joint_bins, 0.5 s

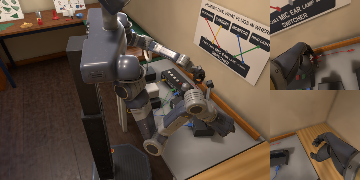R joints 43 32 -10 123 25 -111 30, 442 -329 363, 24 35 -90, 82 -57 0, 29, tips 15 25 124, 23 69 126, 6 69 125, -10 40 66, -21 39 60. L joints 43 58 -94 88 19 -64 92, 591 157 174, 18 -23 -96, -88 -47 -5, 0, tips 18 -35 106, 18 -56 108, 7 -45 62, -10 -43 56, -22 -42 51. Torso joints 732. Base. Camera 36 -778 1011, 9 74 -67, 99 -13 -1

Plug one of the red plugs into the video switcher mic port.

127 128 127 128 127 128 129 77 128 128 128 128 128 128 128 128 128 128 128 128 128 128 128 128 128 128 127 129 129 128 0 128 128 128 128 128 128 128 128 128 128 128 128 128 128 128 128 104 83 172
